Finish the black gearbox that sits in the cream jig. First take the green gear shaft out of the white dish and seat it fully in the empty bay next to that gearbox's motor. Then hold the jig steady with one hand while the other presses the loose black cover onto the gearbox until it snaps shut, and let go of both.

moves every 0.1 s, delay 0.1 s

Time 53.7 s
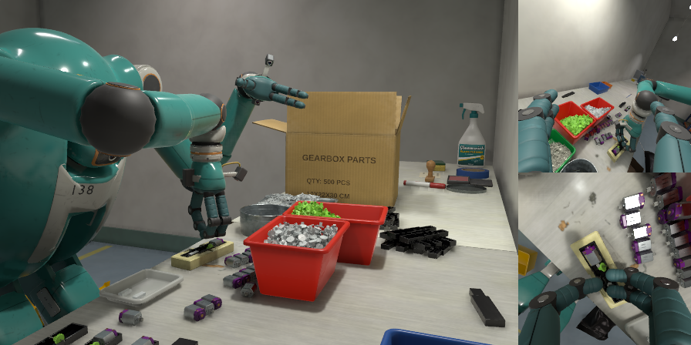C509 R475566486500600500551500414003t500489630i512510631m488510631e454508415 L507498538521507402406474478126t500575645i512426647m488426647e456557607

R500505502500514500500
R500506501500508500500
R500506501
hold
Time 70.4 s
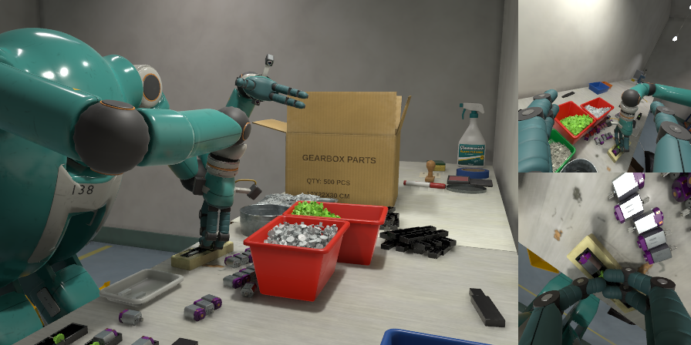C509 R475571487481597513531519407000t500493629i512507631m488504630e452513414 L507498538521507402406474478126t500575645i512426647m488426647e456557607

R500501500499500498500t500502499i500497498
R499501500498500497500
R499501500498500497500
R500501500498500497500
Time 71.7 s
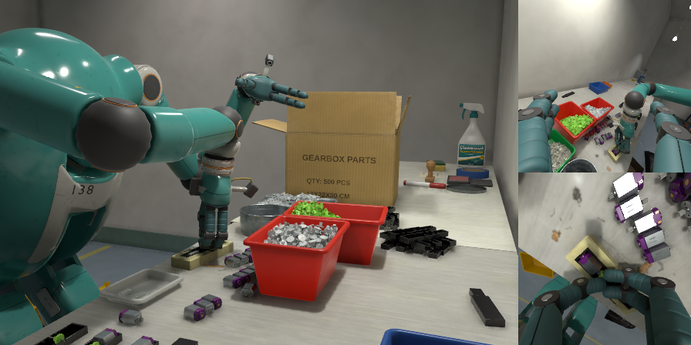C509 R475571487486599509532513406000t500493629i512507631m488504630e453512414 L507498538521507402406474478126t500575645i512426647m488426647e456557607

Rt500499500i500501500m500501500
Rt500497500i500502500m500503500
Rt500496500i500504500m500504500
Rt500493500i500507500m500508500
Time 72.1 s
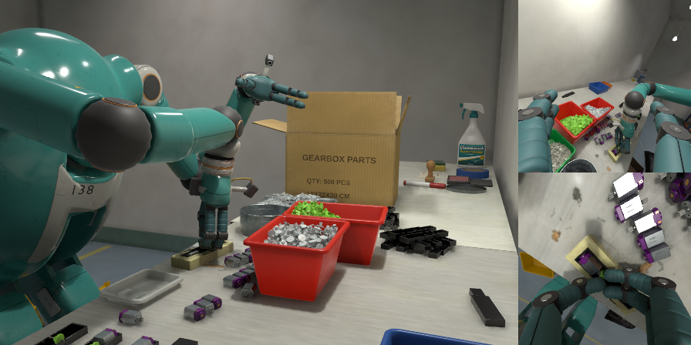C509 R475571487486599509532513406000t500491630i512508631m488506630e453512414 L507498538521507402406474478126t500575645i512426647m488426647e456557607

Rm500507501
Rm500506501
hold
hold
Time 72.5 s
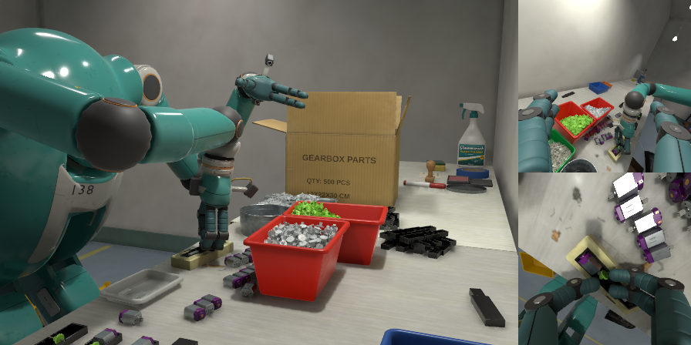C509 R475571487486599509532513406011t500485630i512514631m488513630e452512414 L507498538521507402406474478126t500575645i512426647m488426647e456557607

hold
R500498500
R500496500
R500493500499500498500
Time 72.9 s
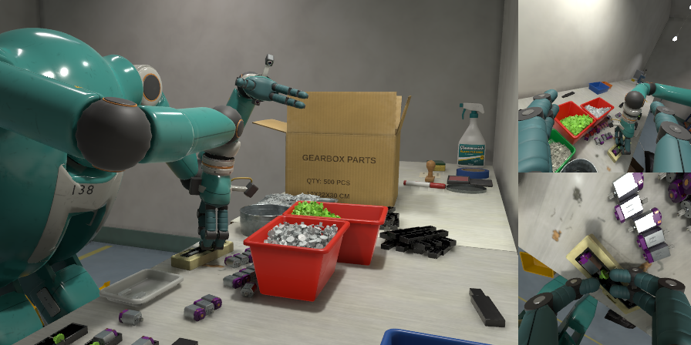C509 R475571487486599509532513406012t500485629i512514631m488514631e453512414 L507498538521507402406474478126t500575645i512426647m488426647e456557607

R500491500497500495500
R499490500495500492500
R497490500495500491500
R497494500497500494500
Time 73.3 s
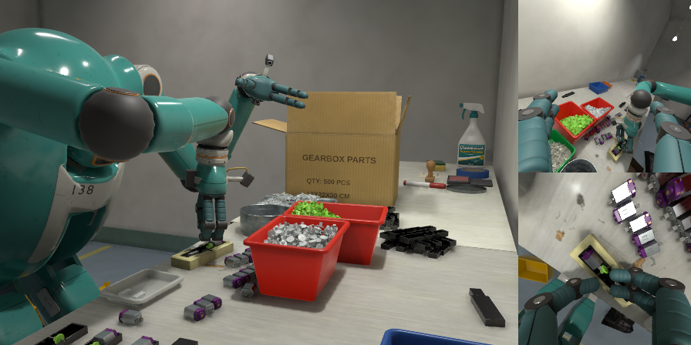C509 R474567487495600504533506406012t500485629i512514631m488514631e453509415 L507498538521507402406474478126t500575645i512426647m488426647e456557607

hold
hold
R500500500
R501498499499501499500
R506491497498505489500
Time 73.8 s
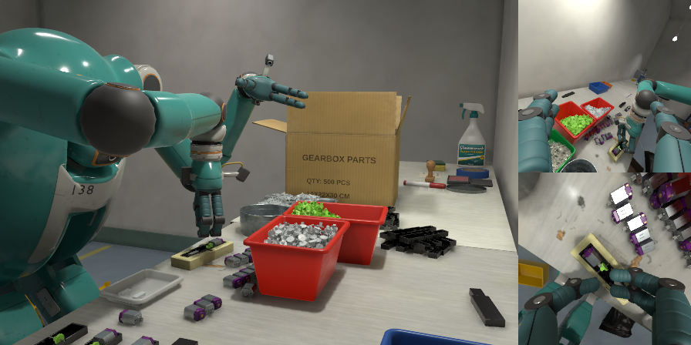C509 R474566487498600502533503406012t500485629i512514631m488514631e454508415 L507498538521507402406474478126t500575645i512426647m488426647e456557607

R511483494497509478500t500496500i500504500m500504500
R513477491497513472500t500488500i500512500m500512500
R515475490498514469500t500481502i500520503m500520503
R517475490499514467500t500481509i500525515m500525515
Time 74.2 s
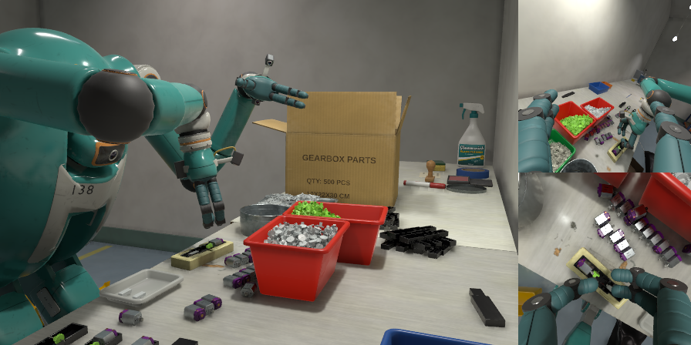C509 R478559484525597497520492402020t500481629i512518631m488518631e454502413 L507498538521507402406474478126t500575645i512426647m488426647e456557607

R516475491501513466500t500473516i500525515m500525515
R516475491503512465500t500474513i500523510m500523510e504482506
R519476489504510468500t500471506i500524503m500525503e505467508
R530481484502506480500t500477502i500522502m500523502e499461498
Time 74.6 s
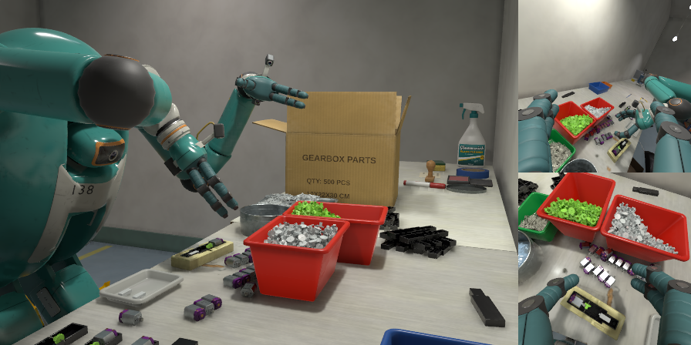C509 R485549481562577489498488401073t500455642i512545645m488545645e455497413 L507498538521507402406474478126t500575645i512426647m488426647e456557607

R541489478501503493500t500483500i500515501e491469485
R547493474t500491499i500510499m500510499e486480478
R547494474i500505499m500504499e486490478
R547492475e488492483
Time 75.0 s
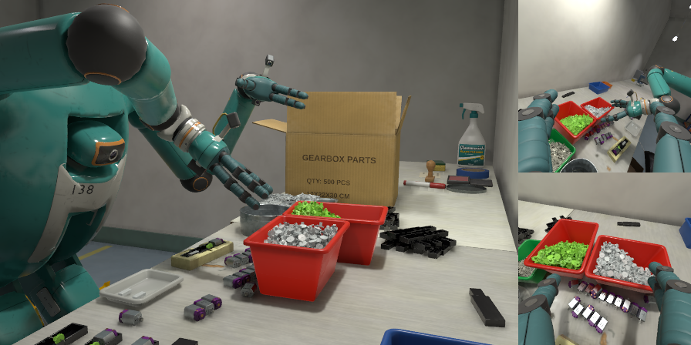C509 R503542471578560485487492401126t500426646i512571647m488572647e452484409 L507498538521507402406474478126t500575645i512426647m488426647e456557607

R546494475t500499500e491495488
R546493475e493494491
R546493475
R546493475
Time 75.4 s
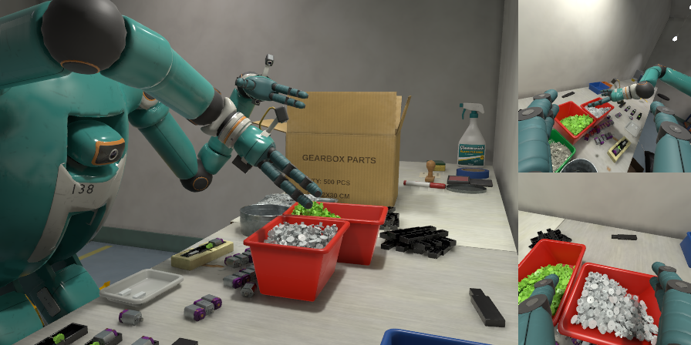C509 R523538460578561485487492401126t500425645i512574646m488574647e448481404 L507498538521507402406474478126t500575645i512426647m488426647e456557607

R546493475
R546493475
R546493475e506498509
R547493476e508502512
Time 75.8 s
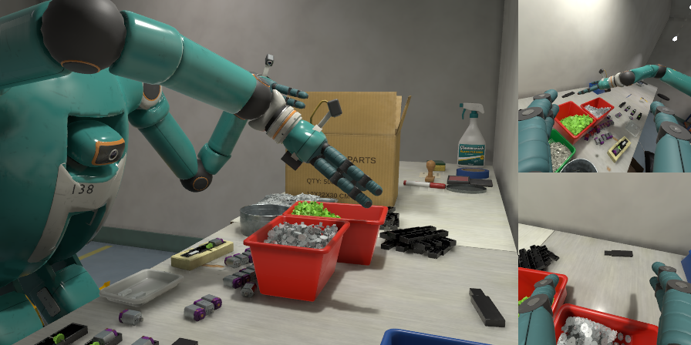C509 R543535448578561485487492401126t500425645i512574646m488574647e448482404 L507498538521507403406474478126t500575645i512426647m488426647e456557607

R546493476e510509514
R546497475
R545500476
R540507480
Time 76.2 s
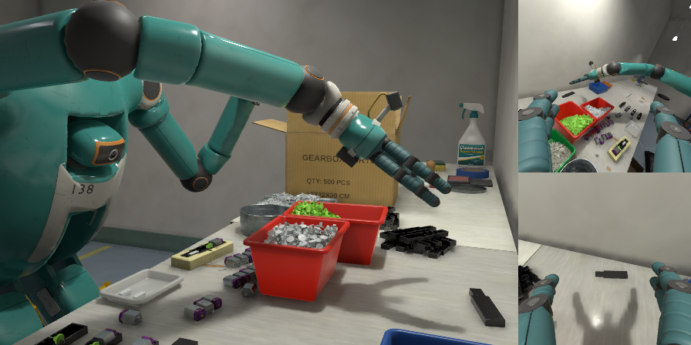C509 R563533437578561485487492401126t500425645i512574646m488574647e453484411 L507498538521507403406474478126t500575645i512426647m488426647e456557607

R534514483
R522520489
R510524496
R502518500
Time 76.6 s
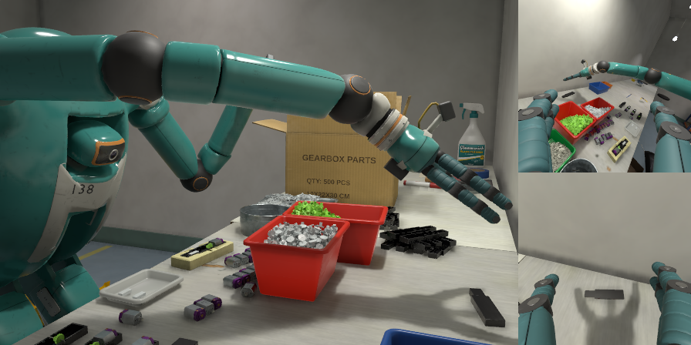C509 R578538429578561485487493401126t500425645i512574646m488574647e459492423 L507498538521507403406474478126t500575645i512426647m488426647e456557607

R500508501
hold
hold
hold
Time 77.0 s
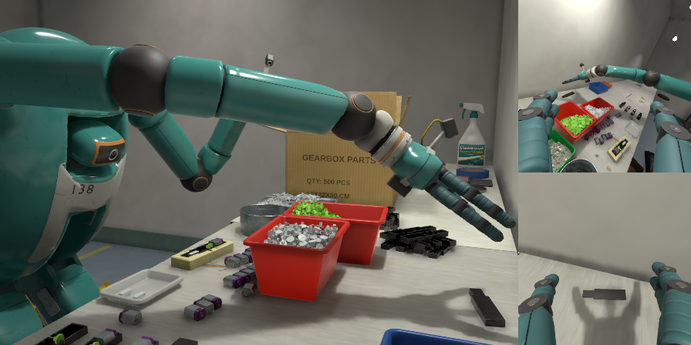C509 R578542429578560485487492401126t500425645i512574646m488574647e460495425 L507498538521507402406474478126t500575645i512426647m488426647e456557607

R500506500e500504498 L500505500e498502504
R500516500e501514495 L501513500500500501500e496507509
R499525500501500501500e502523492 L501521500e496514511
R500526500e502526491 L500524500e495518509
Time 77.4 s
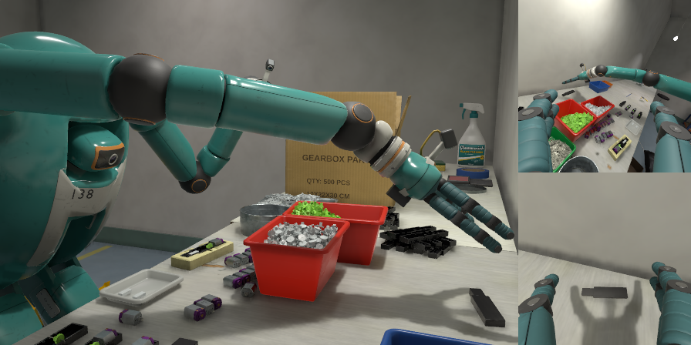C509 R578548429578561485487493401126t500425645i512574646m488574647e460498425 L507502538521507403406473478126t500575645i512426647m488426647e455559609

R501525500e502527492 L500526500e494520506
R500521500e501525492 L500522500e497519505
R500517500e501522491 L499518500e499517505
R501511500499500499500e501519492 L499514500e502515505
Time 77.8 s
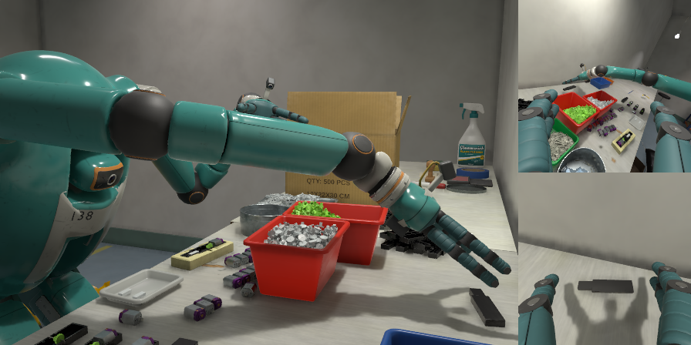C509 R578558429578561486487493401126t500425645i512574646m488574647e461510421 L508513538521507403406473478126t500575645i512426647m488426647e452567612

Re500514493 L499508500500500499500e504510505
R500499501 Le503503503
L500499500
R500500500
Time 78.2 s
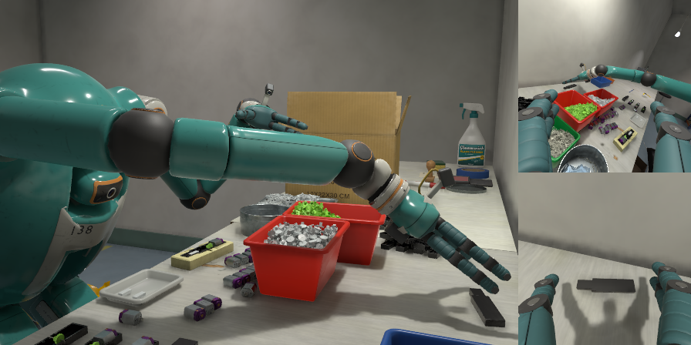C509 R578559429578560485487492401126t500425645i512574646m488574647e461515418 L507515538521507403406474478126t500575645i512426647m488426647e454572614

hold
hold
Rt500498499i500502499m500502499
Rt500490494i500510495m500510495
Rt500481488i500520489m500520489
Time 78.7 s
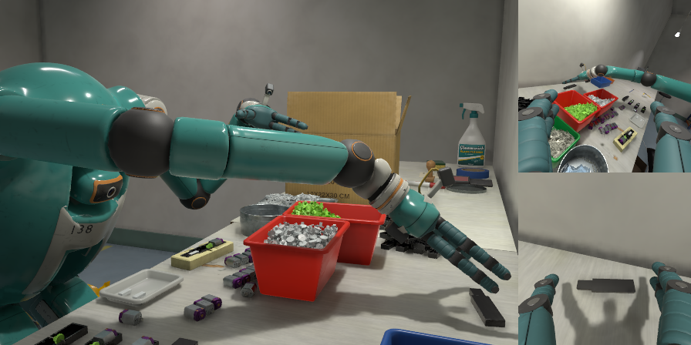C509 R578560429578560485487492401126t500424645i512575646m488574646e461515418 L507515538521507403406474478126t500575645i512426647m488426647e453571614

Rt500477483i500524485m500525485
Rt500482485i500519486m500520486
hold
hold
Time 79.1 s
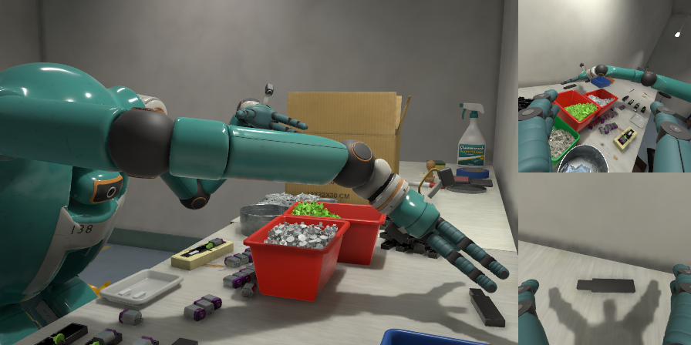C509 R578560429578560485487492401126t500402630i512598633m488598633e461515418 L507515538521507403406474478126t500575645i512426647m488426647e453571614

hold
R500501500t500501501i500499501m500499500
R501505499t500509508i500490506m500489506
R503509498t500512510i500487508m500487508
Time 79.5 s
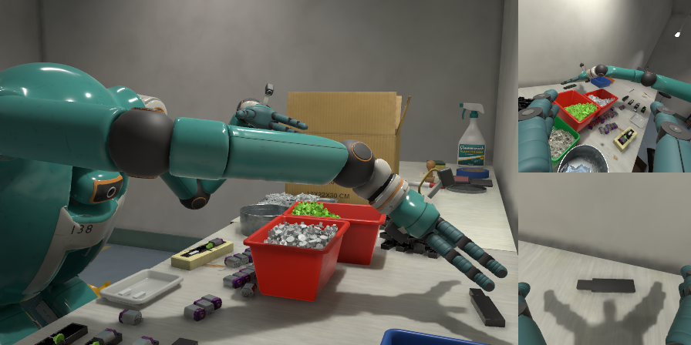C509 R578560429578560485487492401126t500398626i512601630m488602629e461515418 L507515538521507403406474478126t500575645i512426647m488426647e453571614

R504511498t500512510i500488508m500487509
R504512499t500512509i500489507m500488508
R504512498500499499500t500512508i500487508m500487508
R503513498t500505503i500494503m500495503
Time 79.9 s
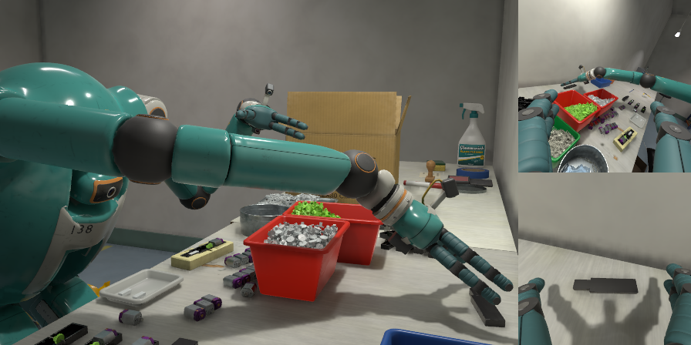C509 R580564428578561485487492401126t500412637i512587639m488587639e462518421 L507515538521507403406474478126t500575645i512426647m488426647e453571614

R502512499t500503501i500497501m500497501
R502511500t500501501i500499501m500499501
R502509500t500502502m500497502
R501508500t500502502i500498502m500498502
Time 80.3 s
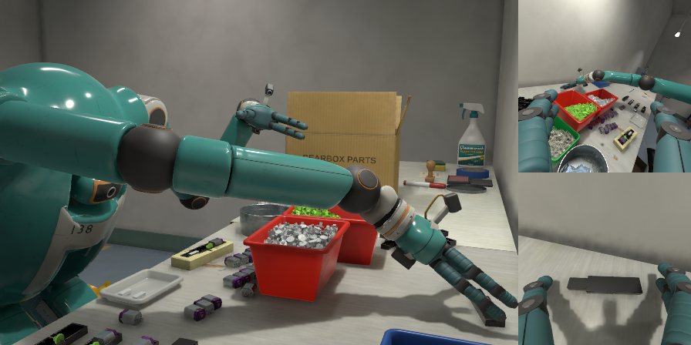C509 R581570427579560486488493401126t500418641i512580642m488580642e463521423 L507515538521507403406474478126t500575645i512426647m488426647e453571614

R500506499t500504503i500496503m500496503
R500505499t500503502i500498501m500499501
R500504500t500508503i500494502m500494502
R500503501t500502501i500498501m500499501
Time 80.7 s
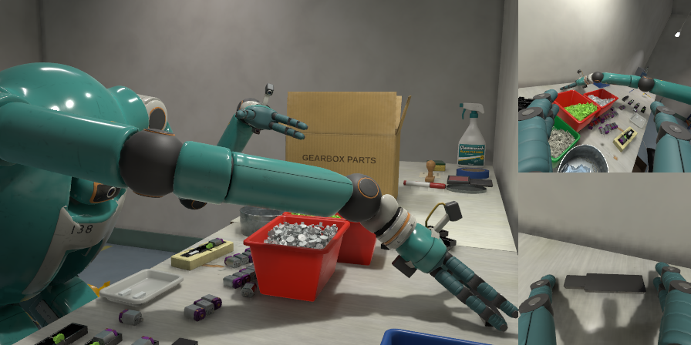C509 R581572427579560486488493401126t500421644i512578645m488577645e463523425 L507515538521507403406474478126t500575645i512426647m488426647e453571614

Rt500501500
R500504499m500501500
hold
hold
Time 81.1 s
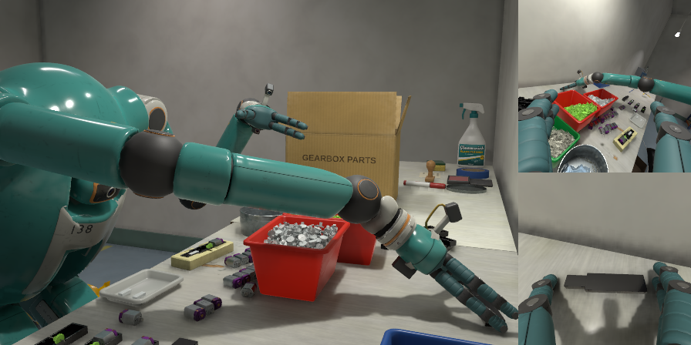C509 R581573427579560486488493401126t500422644i512576646m488576646e463523425 L507515538521507403406474478126t500575645i512426647m488426647e453571614

R499503500
R499503499t500507502i500496501m500494501
Rt500515502i500488501m500486501
hold
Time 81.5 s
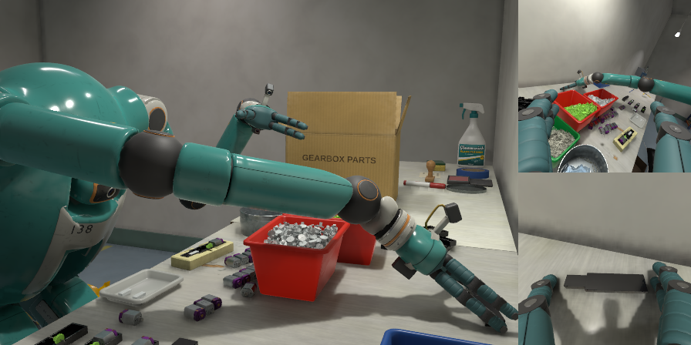C509 R581573427579560486488494401126t500423644i512574646m488572647e463523425 L507515538521507403406474478126t500575645i512426647m488426647e453571614

Rt500514501i500488500m500490499
Rt500510500i500496499m500497499
Rt500506501i500496500m500500499
Rt500500502i500500501m500497501
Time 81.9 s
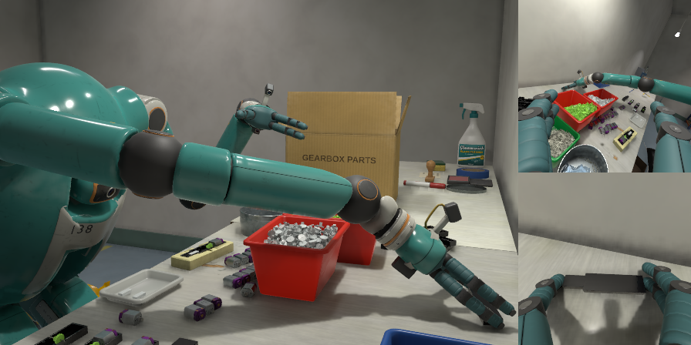C509 R581573427579560487488494401110t500435645i512561647m488563646e463523424 L507515538521507403406474478126t500575645i512426647m488426647e453571614

Rt500503503i500496501m500492502
Rt500508503i500493501m500488502
Rt500510502i500493501m500490502
Rt500513501i500493500m500489501
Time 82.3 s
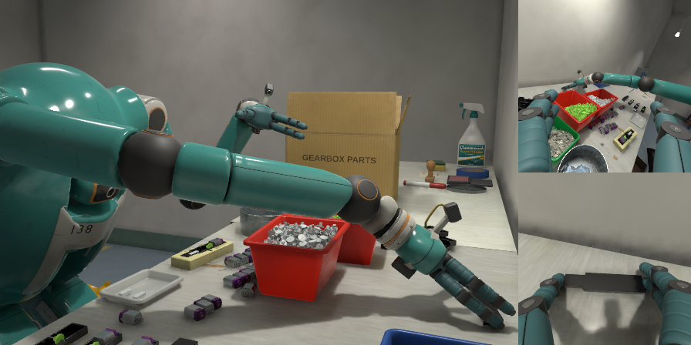C509 R581572427579560487488494401107t500434646i512556648m488561647e463523424 L507515538521507403406474478126t500575645i512426647m488426647e453571614

R500501499i500494500m500488501
R500498498t500512501m500486501
R500494498t500513501i500496500m500484501
R500488500t500511501m500483501
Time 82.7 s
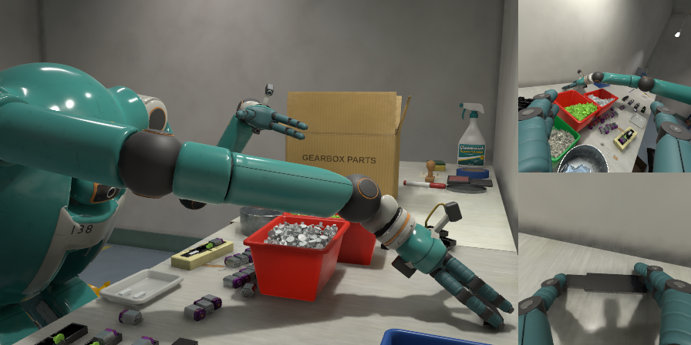C509 R581572427579560486488493401102t500437646i512550648m488563646e463523424 L507515538521507403406474478126t500575645i512426647m488426647e453571614

R500483500t500509501i500499500m500485502
R500480500t500506501i500503500m500487502
R500486500t500505501i500504500m500489502
Rt500503500i500505499m500490501
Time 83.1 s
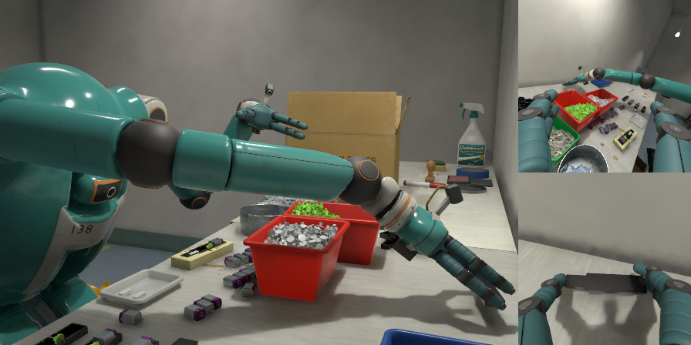C509 R581565427579560486488493401102t500437645i512549648m488562646e462519422 L507515538521507403406474478126t500575645i512426647m488426647e453571614

Rt500503500i500504499m500491501
Rt500503500i500504499
R500498500t500503501m500493501
R500488500500498501500i500502500
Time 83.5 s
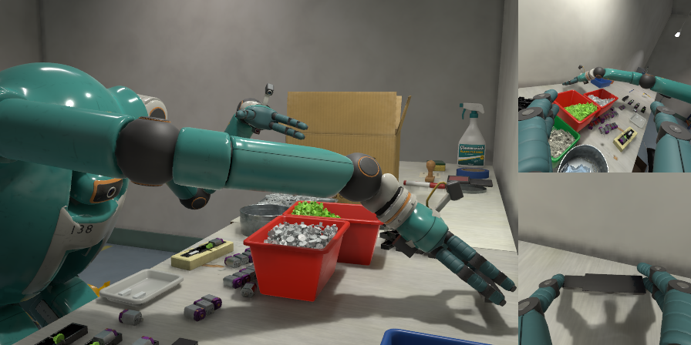C509 R581564427579560486488493401106t500435645i512554647m488561646e462519422 L507515538521507403406474478126t500575645i512426647m488426647e453571614

R500476499500495501500m500494501
R497463498500491502500
R491457496500489503500t500507501i500498500m500492501
R479459491500488502500t500510502i500495501m500489502
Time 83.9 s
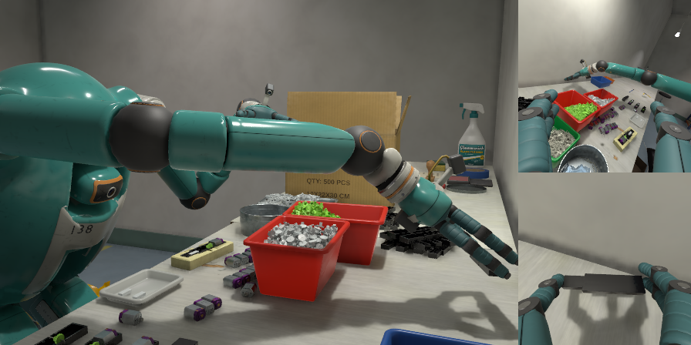C509 R580552426578562493497492400107t500434645i512555647m488561646e461513419 L507515538521507403406474478126t500575645i512426647m488426647e453571614

R466468486500487502500t500512502m500488502
R457480482501487502500t500510502
R453492481501487502500
R451501480501487502500t500508502
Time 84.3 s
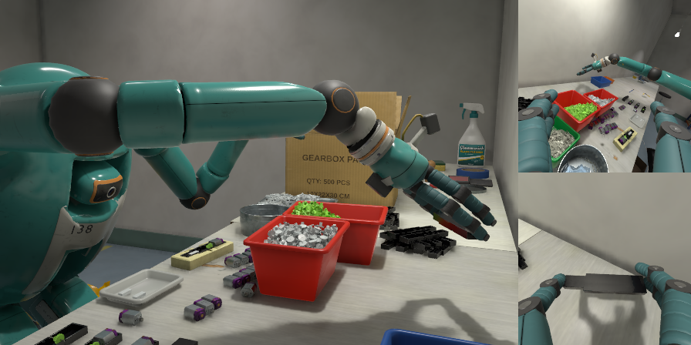C509 R567540422577563505513492401103t500436645i512551648m488562646e450506400 L507515538521507402406474478126t500575645i512426647m488426647e453572614

R450505480501487501500t500508501m500488501
R450507480501487501500t500507501i500501499
R451508480501487501500t500506501i500502500m500489502
R451509480501487500500t500505501i500503500m500490502
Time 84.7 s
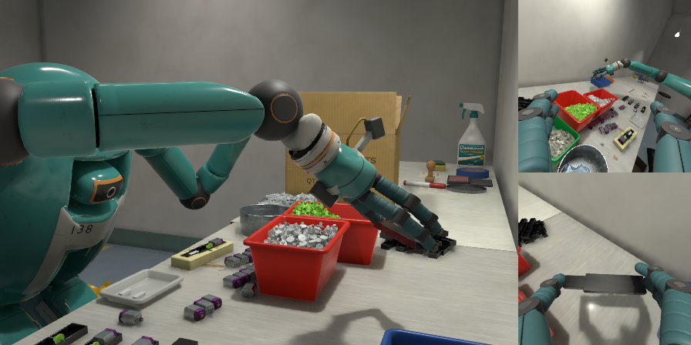C509 R543541413573564522534493406103t500436645i512551647m488562646e431506383 L507515538521507402406474478126t500575645i512426647m488426647e453572614

R450509480501487500500t500504501i500503500m500491502
R451511480501487500500m500492501
R453515481501487500500t500506501i500500499m500489501
R456523482501487499500t500508502i500498500m500488502
